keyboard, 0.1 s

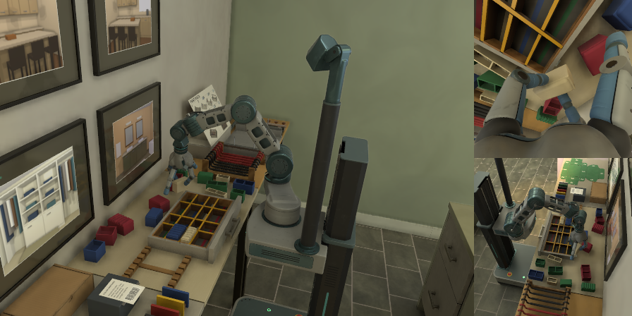R -194 849 1596, 0 99 16, -89 -7 45, 32, tips 0 -24 158, 115 0 145, 0 27 158, -115 0 145. Base. Camera 1749, 3 41 91, 100 -7 0

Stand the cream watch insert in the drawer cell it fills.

> d23 s8 q4 x15
